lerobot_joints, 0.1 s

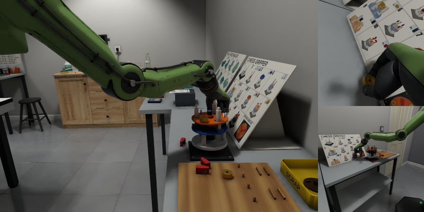R joints 39 -1 55 -57 -5, 696 -148 59, 0 -4 -100, 100 7 0, 10, tips 15 29 124, 16 63 125, 6 44 65, -10 41 57. Torso joints 765. Base. Camera 52 -676 352, 56 78 -27, 80 -59 -5
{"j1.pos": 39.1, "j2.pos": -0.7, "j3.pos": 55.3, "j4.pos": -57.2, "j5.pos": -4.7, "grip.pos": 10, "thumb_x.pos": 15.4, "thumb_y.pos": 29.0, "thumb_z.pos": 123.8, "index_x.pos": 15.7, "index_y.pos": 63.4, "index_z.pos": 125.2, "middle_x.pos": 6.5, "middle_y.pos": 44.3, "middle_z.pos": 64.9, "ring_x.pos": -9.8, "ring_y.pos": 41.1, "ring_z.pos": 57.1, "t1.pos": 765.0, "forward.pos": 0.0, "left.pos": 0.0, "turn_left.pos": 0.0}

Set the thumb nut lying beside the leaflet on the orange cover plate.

{"j1.pos": 34.8, "j2.pos": -0.2, "j3.pos": 71.3, "j4.pos": -69.0, "j5.pos": -3.9, "grip.pos": 0, "thumb_x.pos": 15.9, "thumb_y.pos": 38.3, "thumb_z.pos": 121.4, "index_x.pos": 16.9, "index_y.pos": 52.4, "index_z.pos": 121.7, "middle_x.pos": 6.5, "middle_y.pos": 44.3, "middle_z.pos": 62.5, "ring_x.pos": -9.8, "ring_y.pos": 41.2, "ring_z.pos": 57.0, "t1.pos": 765.0, "forward.pos": 0.0, "left.pos": 0.0, "turn_left.pos": 0.0}
